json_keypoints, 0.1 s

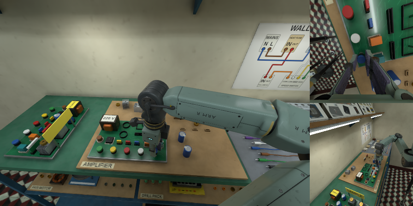R 513 26 69, 0 0 -100, 97 -25 0, 21. Base. Head 4 38. Camera 242 6 506, 79 5 -62, 7 -100 0
{"arm": {"points": [512.9, 25.9, 189.3, 492.8, 31.2, 69.3, 532.5, 20.8, 69.3]}, "base": [0.0, 0.0, 0.000], "head": [0.068, 0.663]}

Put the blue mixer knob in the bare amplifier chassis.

{"arm": {"points": [512.5, 26.0, 182.3, 497.8, 29.9, 62.3, 527.6, 22.1, 62.3]}, "base": [0.1, 0.0, 0.000]}
